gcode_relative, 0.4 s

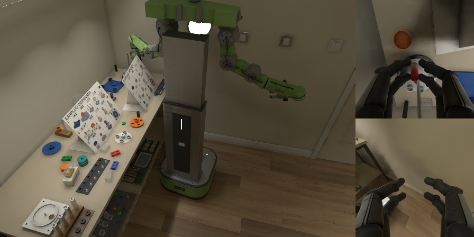R 264 -546 155, 67 51 -54, 60 -80 0, 40, tips 18 -28 147, 18 28 146, -18 28 146, -18 -28 147. L 338 624 110, 1 0 -100, -100 -4 0, 14, tips 18 15 147, 18 -15 147, -18 -16 147, -18 15 147. Base. Camera -1348 -457 1150, 71 29 -64, 37 -93 -1

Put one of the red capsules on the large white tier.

T1 G91 G1 X0.0 Y0.0 Z0.0 A0.0 B0.0 C0.0 S40.4
T2 G91 G1 X0.9 Y-0.1 Z-13.5 A0.0 B0.0 C0.0 S4.2
T2 M100 (thumb) 0.0 -5.6 -0.4
T2 M100 (index) 0.0 5.4 -0.1
T2 M100 (middle) 0.0 -8.3 3.1
T2 M100 (ring) 0.0 8.4 3.8
